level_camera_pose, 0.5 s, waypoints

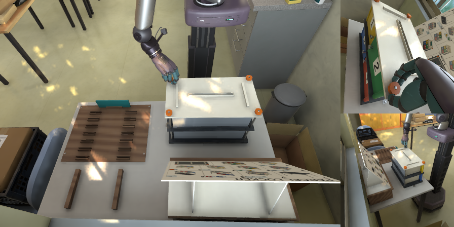R -41 664 663, 0 100 0, 79 0 -61, 25, tips 15 26 124, 24 67 125, 6 66 125, -10 40 66, -21 39 60. Base. Camera 917, -5 82 57, 100 6 0
R490666416500600500579500439025t500500500i500500500m500500500r500500500l500500500 B500500500

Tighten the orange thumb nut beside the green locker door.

R490666416500600499517499401023t500499500i500502500m500491500r500501499l501500499
